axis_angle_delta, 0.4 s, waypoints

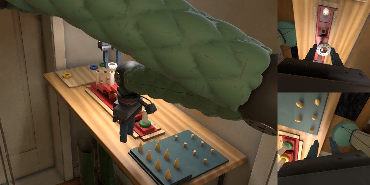R 453 -292 105, -1 0 -100, -97 -23 1, 35. L 721 24 178, 0 0 -100, 93 -38 0, 45. Base. Camera -169 -800 684, 71 53 -47, 62 -78 5

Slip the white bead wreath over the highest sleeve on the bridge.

right position: 0.0 0.0 0.0
left position: -3.2 -7.6 2.0; rotation: -0.04 0.00 -1.00 1.4; gripper: 4.1
base: 0.0 0.0 0.0
